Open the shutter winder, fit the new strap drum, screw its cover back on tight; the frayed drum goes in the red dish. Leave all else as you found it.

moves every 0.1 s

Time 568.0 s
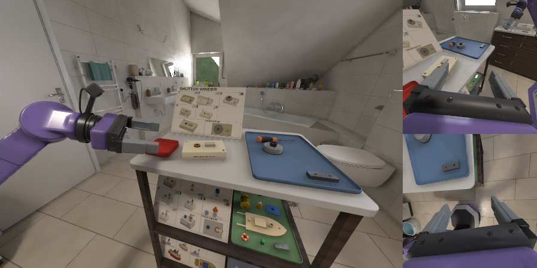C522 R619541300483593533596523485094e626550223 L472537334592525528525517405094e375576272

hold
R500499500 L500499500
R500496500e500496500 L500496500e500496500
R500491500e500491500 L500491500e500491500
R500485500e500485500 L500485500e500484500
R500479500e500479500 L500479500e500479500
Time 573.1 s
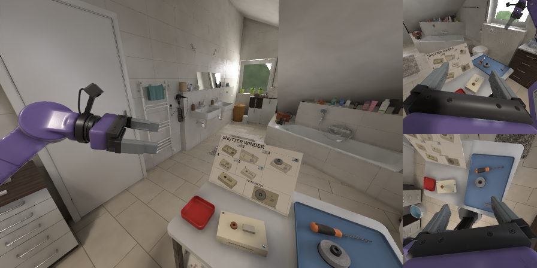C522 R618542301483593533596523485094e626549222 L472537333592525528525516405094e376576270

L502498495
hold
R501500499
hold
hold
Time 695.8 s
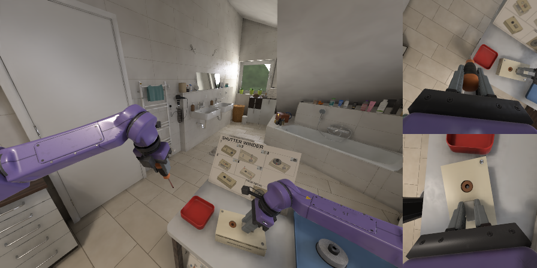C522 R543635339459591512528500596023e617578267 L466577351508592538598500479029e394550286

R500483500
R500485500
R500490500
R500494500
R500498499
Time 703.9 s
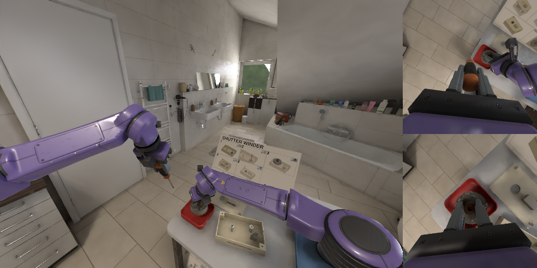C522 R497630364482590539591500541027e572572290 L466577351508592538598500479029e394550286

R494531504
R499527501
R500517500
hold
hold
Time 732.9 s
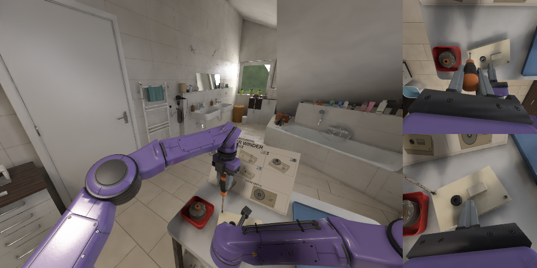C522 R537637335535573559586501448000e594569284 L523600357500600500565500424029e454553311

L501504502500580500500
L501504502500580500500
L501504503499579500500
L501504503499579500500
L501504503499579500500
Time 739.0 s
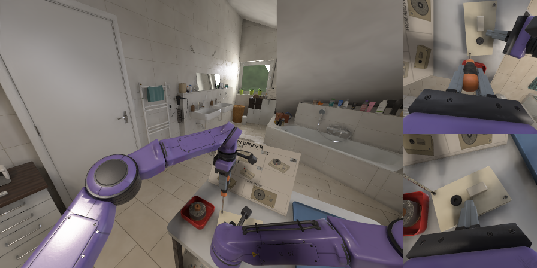C522 R537637335535573559586501448000e594569284 L524600357500600501441501419029e454553311

L501503502499579500500
L501503502499579500500
L501503502499566500500
L500503501500543500500
L500503501500521500500
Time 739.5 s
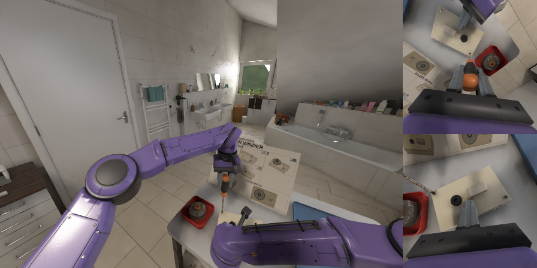C522 R537637335535573559586501448000e594569284 L524600357500600500400500504029e455553310

hold
hold
hold
L502499502499495501500
L502496502499487501500
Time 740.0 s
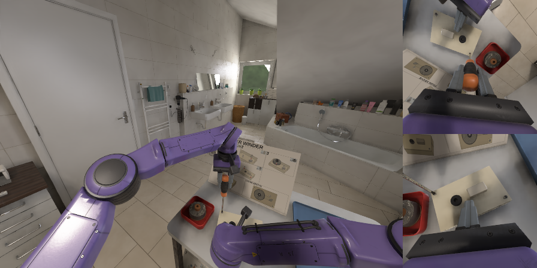C522 R537637335535573559586501448000e594569284 L524600357500600501400500510029e454553310

L500496503499466500500
L500497502500446500500
L499499502500430500500
L500500502500423500500
L500501502500421500500
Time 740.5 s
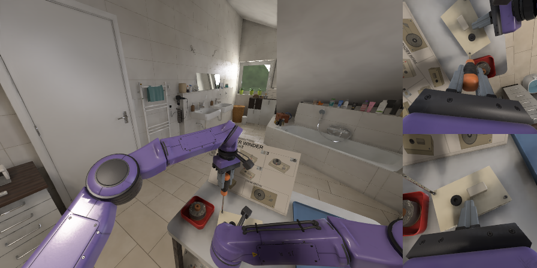C522 R537637335535573559586501448000e594568284 L524599357500600500413500451029e455552310

L499501503500420500500
L499501502500420500500
L499501502500420500500
L500501502500420500500
L500501502500420500500
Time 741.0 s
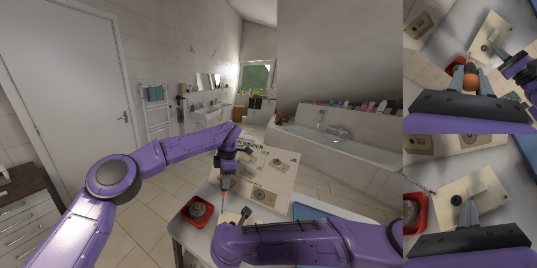C522 R537637335535573559586501448000e594568284 L523599357500600500506500400029e455553310

L500501501500420500500
L499501501500420500500
L499501501500420500500e499498499
L499501501500420500500
L500501501500420500500
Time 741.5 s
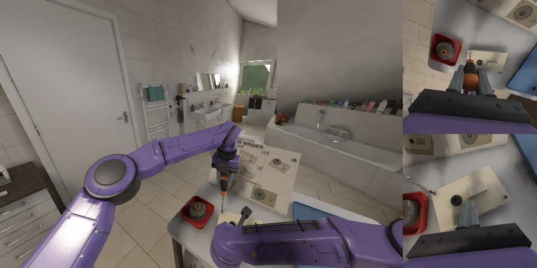C522 R537637335535573559586501448000e594568284 L523599357500600500596500473029e454553310

L501501500500420500500
L501501500500420500500
L500501501499420500500
L500501502499420500500
L500501503499422500500
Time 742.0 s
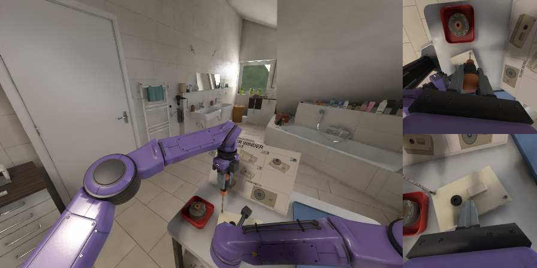C522 R537637335535573559586501448000e594568284 L523599357500600500567500575029e454553311

L501501501500431500500
L501502501500443500500
L501505501500463500500
L500507503499485500500
L500507503499518500500
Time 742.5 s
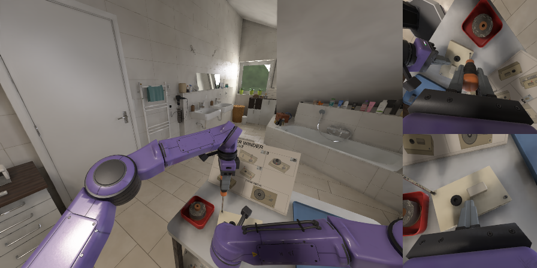C522 R537637335535573559586501448000e594568284 L524600357500600501500499600029e454554311

L500505503499547500500
L500503500500567501500
L500503501500576501500
L500503501500578501500
L499503503499579500500
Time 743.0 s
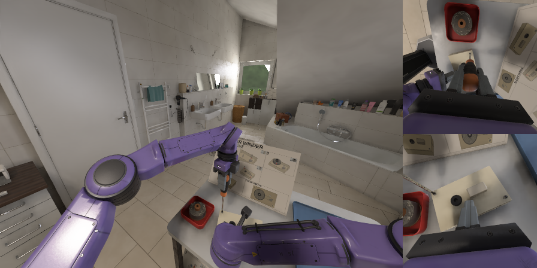C522 R537637335535573559586501448000e594568284 L523600357500600501573499569029e454554311

L499503503499579500500
L499503503499580500500
L501503503499580501500
L501503502500580501500
L501503502500579501500
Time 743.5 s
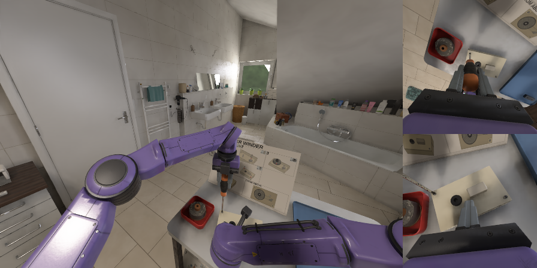C522 R537637335535573559586501448000e594568284 L523600357500600500594500466029e454553311

L500503501500579500500
L500503503499579500500
L500503503499580500500
L500503503499580500500
L501503503499579500500
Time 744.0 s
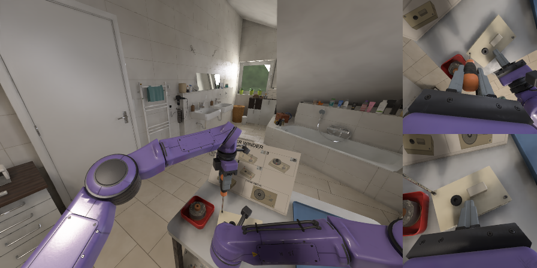C522 R537637335535573559586501448000e594568284 L523600357500600500512500401029e454553310

L501503501500579500500
L502503501500579501500
L501503501500579500500
L501503502499579500500
L500503502499579500500
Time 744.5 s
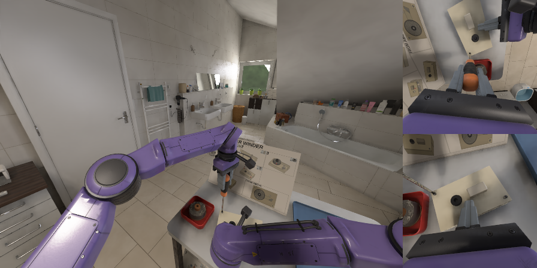C522 R537637335535573559586501448000e594568284 L524600357500600501417501444029e455552310

L500503502499576500500
L502503500500555501500
L501503500500531501500
hold
hold
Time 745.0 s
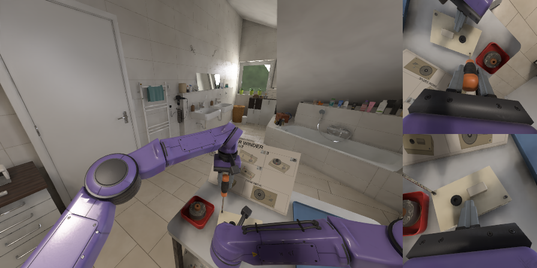C522 R537637335535573559586501448000e594568284 L524600357500600501401500510029e455552310

hold
hold
L500499502499495500500
L500496502499487500500
L500496503499466500500
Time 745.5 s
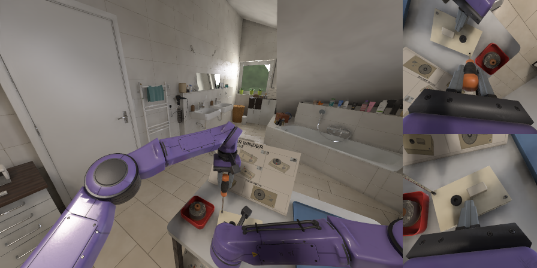C522 R536637335535573559586501448000e594568284 L524600357500600500400500504029e455552310

L500497503499446500500
L500499503500430500500
L500500502500423500500
L500501502500421500500
L500501502500420500500
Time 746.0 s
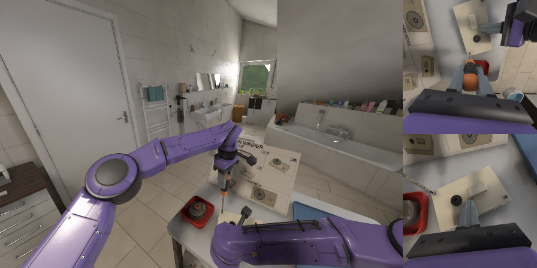C522 R537637335535573559586501448000e594568284 L524599357500600500441500419029e455552310

L500501502500420500500
L500501502500420500500
L499501502500420500500
L499501502500420500500
L499501502500420500500
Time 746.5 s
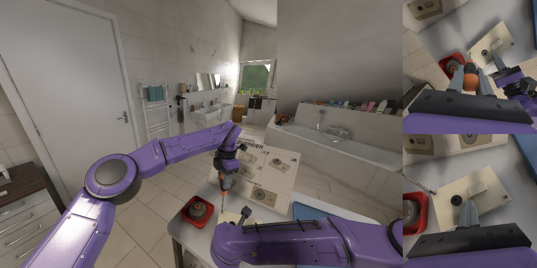C522 R537637335535573559586501448000e594568284 L523599357500600500537500407029e455553310

L500501501500420500500
L500501501500420500500
L500501501500420500500
R501510500 L500501501500420500500
L500501501500420500500
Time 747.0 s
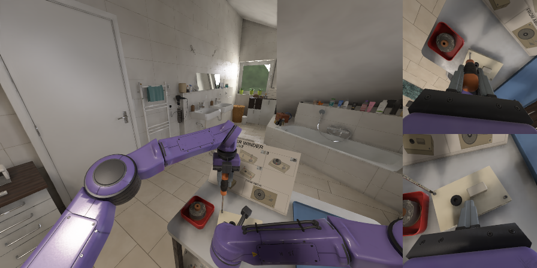C522 R537637335535573559586501448000e594568284 L523599357500600501600500504029e454553311

L501501500500420500500
L501501500500420500500e501498499
L501501502499421500500
L501501502499422500500
L501501503499431500500
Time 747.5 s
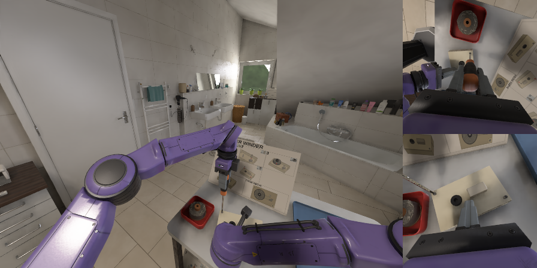C522 R537637335535573559586501448000e594568284 L523599357500600500541500591029e454553311

L501502501500443500500
L500505501500463500500
L500507501500485500500
L500507501500518500500
L500505503499547500500
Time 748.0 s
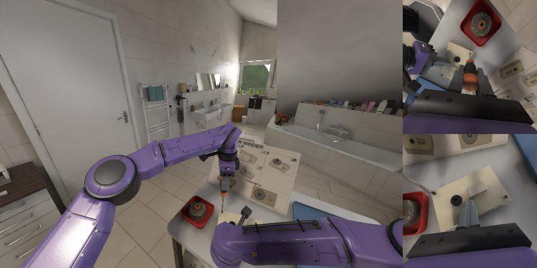C522 R537637335535573559586501448000e594568284 L524600357500600501512499599029e454554311

L501503502499567501500
L500503502499576501500
L499503501500578500500
L500503502499579500500
L499503503499579500500
